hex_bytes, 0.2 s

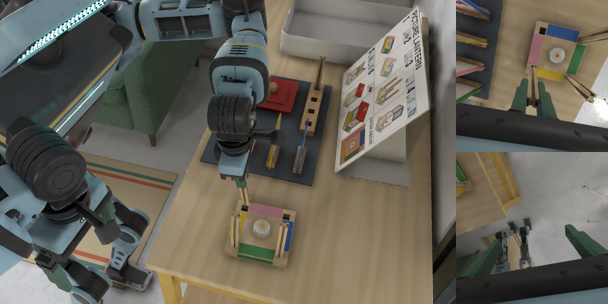R -215 613 340, 0 100 0, -39 0 -92, 110. L 32 763 597, 13 99 7, -23 10 -97, 15. Base. Camera 904, 0 75 66, 100 0 0

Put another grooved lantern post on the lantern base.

8008008008008008000007E982489F800800800FF3800800800
